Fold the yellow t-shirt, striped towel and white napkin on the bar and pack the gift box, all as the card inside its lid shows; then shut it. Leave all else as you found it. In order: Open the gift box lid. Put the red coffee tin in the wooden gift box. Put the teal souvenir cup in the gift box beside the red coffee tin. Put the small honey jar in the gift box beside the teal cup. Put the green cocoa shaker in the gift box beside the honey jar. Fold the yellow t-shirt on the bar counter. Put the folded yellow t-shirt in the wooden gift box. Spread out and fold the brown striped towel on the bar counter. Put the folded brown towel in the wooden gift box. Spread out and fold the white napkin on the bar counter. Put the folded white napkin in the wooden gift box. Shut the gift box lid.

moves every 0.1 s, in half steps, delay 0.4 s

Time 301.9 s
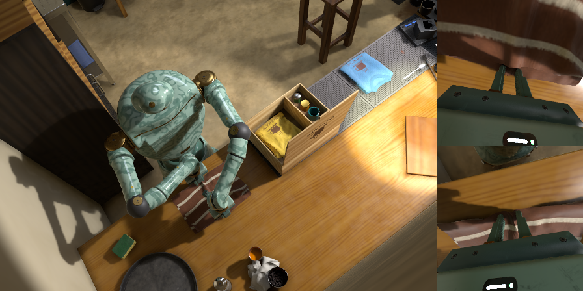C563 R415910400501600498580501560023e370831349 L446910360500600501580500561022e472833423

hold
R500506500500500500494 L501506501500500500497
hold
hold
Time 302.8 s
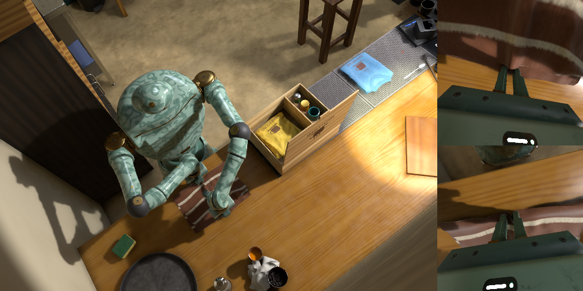C563 R415910400501600498580501560014e370831349 L446910360500600500580500560013e472833423

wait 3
L500508500501500499495
hold
R499504499
hold
R500506500501500501495 L501506501
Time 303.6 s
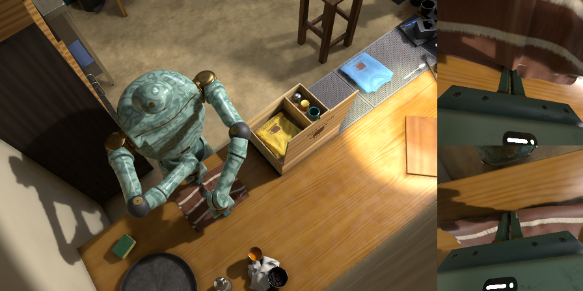C563 R415910400501600498580501560006e370831349 L446910360500600500580500560004e472833423

hold
hold
L501508501500500500500
hold
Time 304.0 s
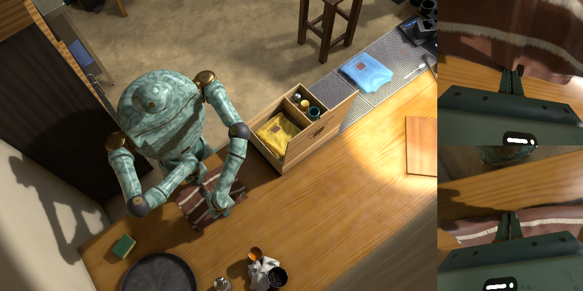C563 R415910400501600498580501560005e370831349 L446910360500600500580500560002e472833423

hold
L501506501
hold
hold
L501508501
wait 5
R497494500 L500496500
R497480500500498500500 L499482501
R500460500 L499462501
R500446503 L499446501499500499500
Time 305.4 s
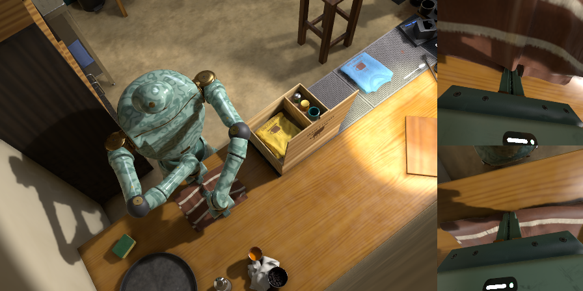C563 R415910400501600498580501560002e370831349 L446910360500600500580500560002e472833423

R499440501499500499500 L499440501496500499500
R499440501 L499440501494500497500
R499440501497500497500 L499440501496500496500
R499442501 L500440500496500496500
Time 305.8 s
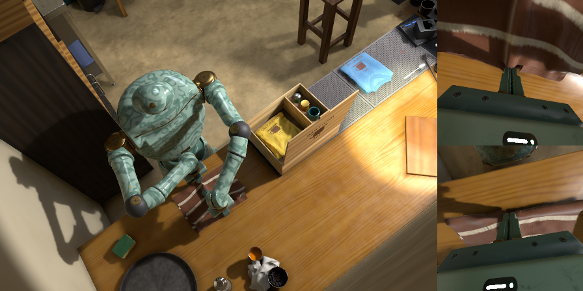C563 R415904400501600498580500560002e369829349 L446905360500600500580500560002e472830424

R499442501497500497500 L500442500496500496500
R499444501497500497500 L499442501494500497500
R499442501 L499442501493500496500
R497442503496500499500 L500440503494500494500
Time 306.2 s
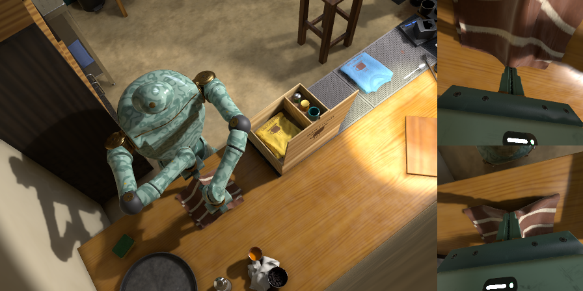C563 R415892400503600496580500560002e367820349 L446892360503600497580500560002e473822426

R497442503496500499500 L499442504496500496500
R497442503496498499500 L497442503496500496500
R500442503497500497500 L499440501493500496500
R500444503496500496500 L499442501493500496500
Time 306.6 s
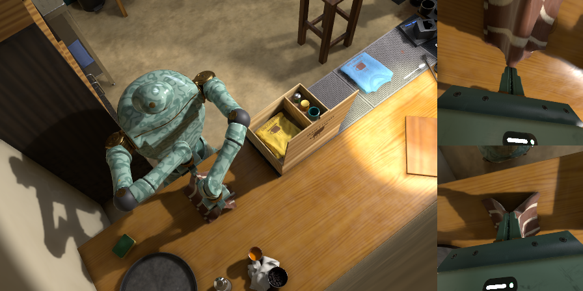C563 R415880400504600495580500560002e364813351 L446880360506600492580500560002e473814428

R499454501 L500454503
R499466501 L499468501497500497500
R499482501 L497482500
L499494501
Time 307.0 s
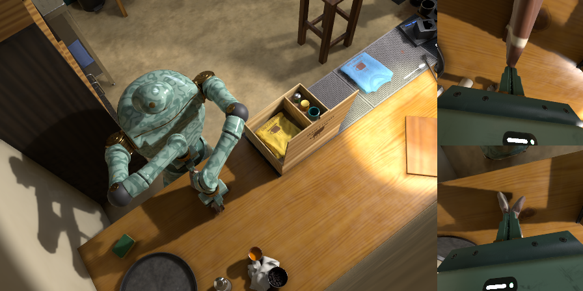C563 R415867400506599492580500560002e361805353 L446868360509599488580500560002e472806431

hold
hold
hold
hold
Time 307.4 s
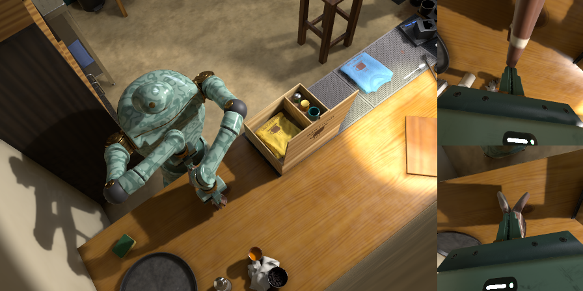C563 R415861401507599491580500560002e359801355 L446862360510599486580500560002e471802433

hold
hold
hold
hold
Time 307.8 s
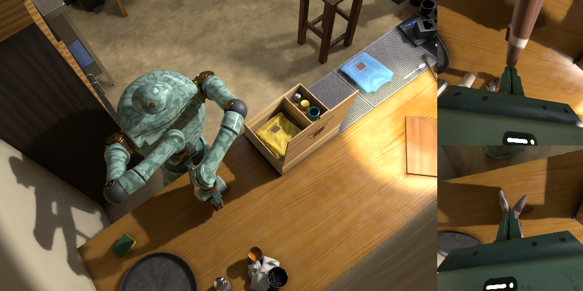C563 R415861401507599491580500560002e360801355 L446862360510599486580500560002e471802433

hold
hold
hold
R499500501499500499500
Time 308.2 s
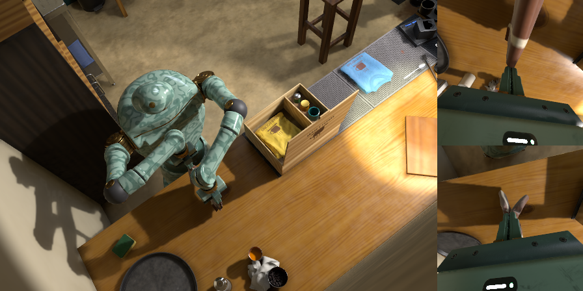C563 R415861401507599491580500560002e360801355 L446862360510599486580500560002e471802433

hold
hold
hold
R500498500
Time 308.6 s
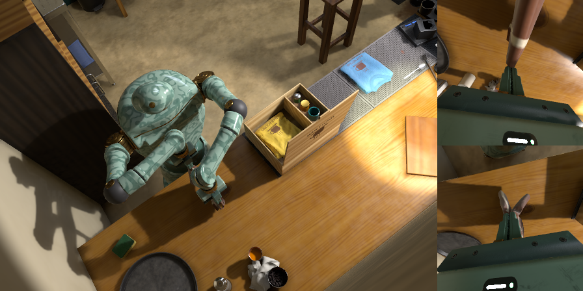C563 R415862401507599491580500560002e360801355 L446862360510599486580500560002e471802433

hold
hold
hold
hold
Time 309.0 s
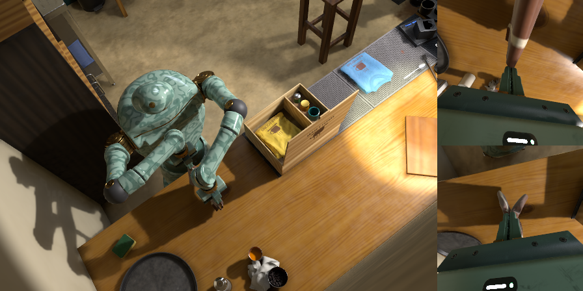C563 R415862401508599490580500560002e359801355 L446862360510599486580500560002e471802433

hold
hold
hold
hold
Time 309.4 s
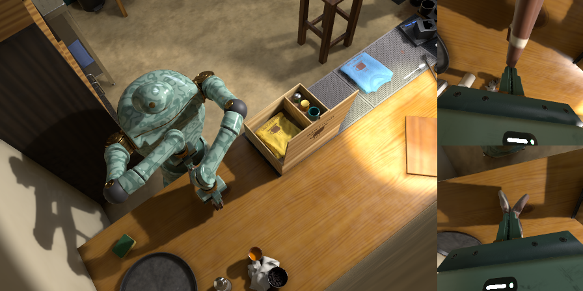C563 R415861401508599490580500560002e359801355 L446862360510599486580500560002e471802433

hold
hold
hold
hold
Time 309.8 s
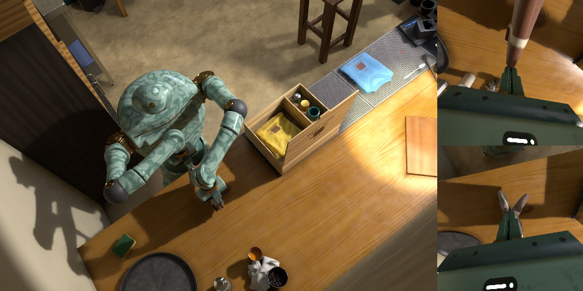C563 R415861401508599490580500560002e359801355 L446862360510599486580500560002e471802433

hold
hold
hold
hold
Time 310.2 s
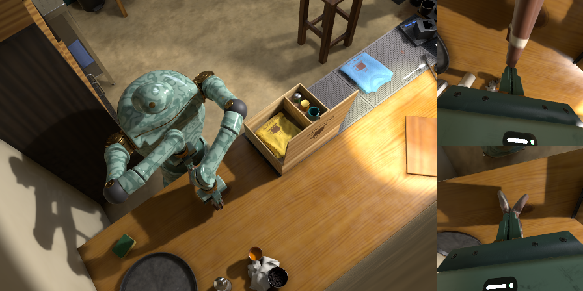C563 R415861401508599490580500560002e359801355 L446862360510599486580500560002e471802433

R499490504 L499488501499500499500
R499478504 L497476503
R497462506 L494460506496500496500
R496454507 L496454507496500496500
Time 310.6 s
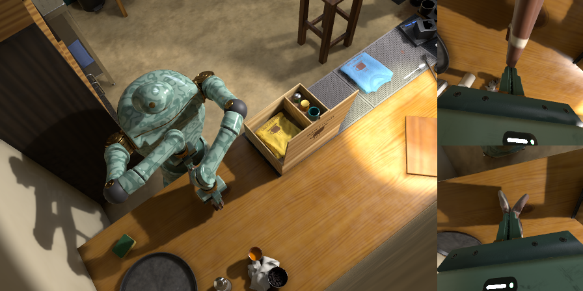C563 R415861401508599490580500560002e359801355 L446862360510599486580500560002e471802433

R496460507 L497458506494500497500
R497470506 L497468503496500499500
R499484504 L497482503
R499494501 L499494501
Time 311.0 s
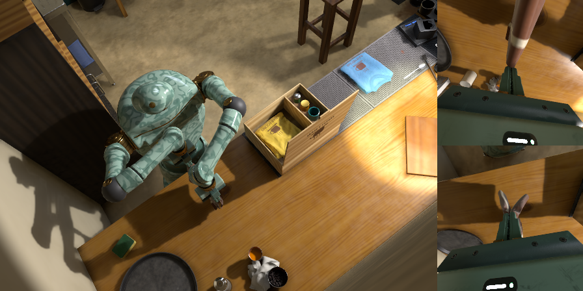C563 R415856401508599490580500560002e359798356 L445856361512598484580500560002e470800434

hold
hold
hold
B500503500
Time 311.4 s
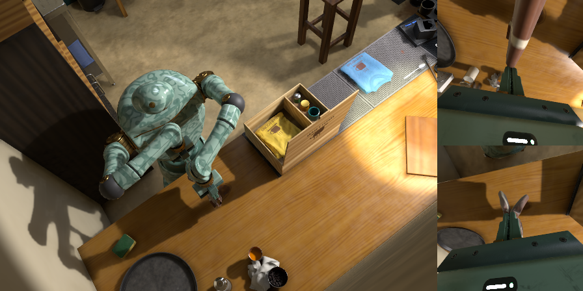C563 R414851402508599490580500560002e357795357 L445851361513598482580500560002e469796436

B500509500
B500519500
B500529500
B500538500
